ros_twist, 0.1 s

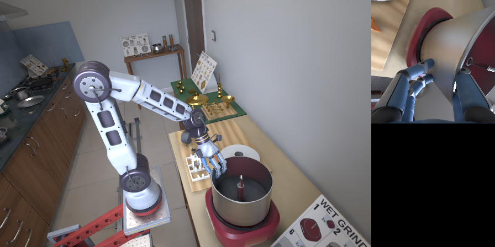R 623 -107 198, 22 -43 -88, 42 -77 48, 0, tips 19 -4 145, 18 8 146, -18 7 146, -18 -7 146. Base. Camera 419 -671 870, 14 81 -56, 96 -25 -12

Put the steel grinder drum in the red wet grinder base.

twist: {linear: {x: -0.006, y: 0.006, z: -0.050}, angular: {x: 0.00, y: 0.00, z: 0.00}}
gripper: {position: 0.000}
thumb: {thumb_x: 0.000, thumb_y: 0.000, thumb_z: 0.000}
index: {index_x: 0.000, index_y: 0.000, index_z: 0.000}
middle: {middle_x: 0.000, middle_y: 0.000, middle_z: 0.000}
ring: {ring_x: 0.000, ring_y: 0.000, ring_z: 0.000}
cmd_vel: {linear: {x: 0.000, y: 0.000}, angular: {z: 0.00}}
